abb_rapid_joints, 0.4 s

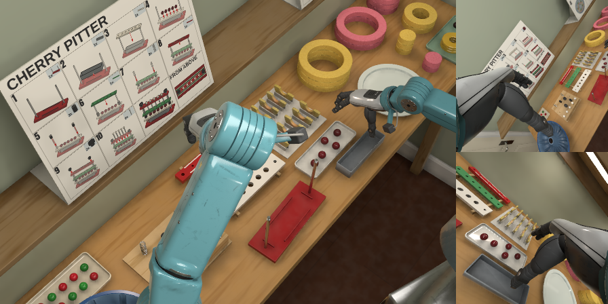R joints 55 35 -54 71 51 -48 10, 625 -237 134, 9 4 -100, 94 32 10, 96, tips 15 -12 123, 24 105 124, 6 106 125. L joints 125 54 -61 98 91 -115 44, 389 299 617, 0 0 -100, -100 0 0, 96, tips 15 12 123, 21 -106 124, 4 -106 125. Torso joints 439. Base. Camera -82 532 1383, 51 -28 -82, -48 -88 0
T_ROB_R: MoveAbsJ [54.6,34.6,-53.7,70.6,51.4,-48.0,9.6], vmax, fine, tool0;
T_ROB_R: g_MoveTo 96.0;
T_ROB_R: Set_thumb [15.1,-12.0,123.1];
T_ROB_R: Set_index [24.0,105.4,124.3];
T_ROB_R: Set_middle [6.2,106.3,125.3];
T_ROB_L: MoveAbsJ [124.9,53.8,-61.2,98.4,91.2,-115.2,44.2], vmax, fine, tool0;
T_ROB_L: g_MoveTo 96.0;
T_ROB_L: Set_thumb [15.1,12.0,123.1];
T_ROB_L: Set_index [21.2,-105.7,124.2];
T_ROB_L: Set_middle [4.1,-106.2,125.3];
Set_torso [439.1];
Set_base [0.0,0.0,0.0];

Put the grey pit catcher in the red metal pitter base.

T_ROB_R: MoveAbsJ [47.1,38.5,-54.0,73.7,50.0,-42.2,9.6], vmax, fine, tool0;
T_ROB_R: Set_index [23.6,105.4,124.3];
